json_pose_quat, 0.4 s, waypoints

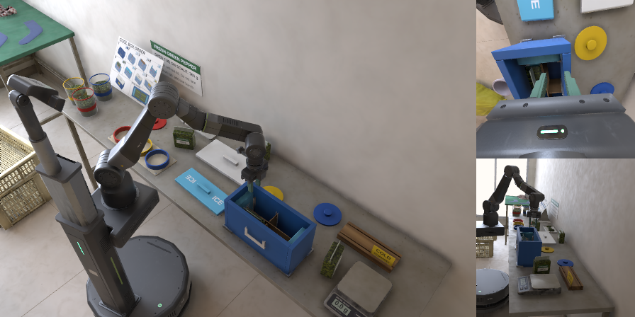R 262 -560 1016, 0 -1 -100, 95 -30 0, 35. Base. Camera -731 -976 2261, 63 31 -71, 44 -90 0
{"arm": {"position": [0.262, -0.560, 1.016], "rotation": [0.003, 0.807, 0.591, -0.001], "gripper": 0.035}, "base": [0.000, 0.000, 0.000]}

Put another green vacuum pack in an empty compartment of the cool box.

{"arm": {"position": [0.396, -0.511, 1.018], "rotation": [0.008, 0.812, 0.584, 0.004]}}
